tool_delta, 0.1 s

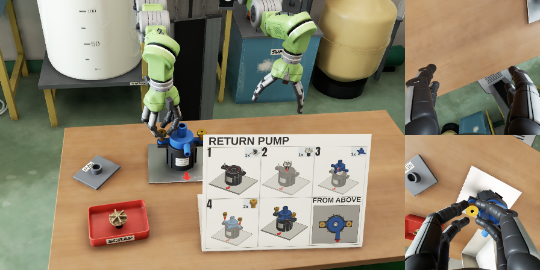R -72 833 980, 0 100 0, 84 0 55, 12, tips 18 -14 147, 18 13 147, -18 13 147, -18 -14 147. L 287 847 1158, -10 99 -6, -96 -8 26, 126, tips 18 74 147, 18 -74 147, -18 -74 147, -18 74 147. Base. Camera 1833, 3 65 76, 100 -5 0

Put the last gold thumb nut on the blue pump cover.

R500500500500500440501t501501500i500501500m500501500r500499500 L500500500 B500500500
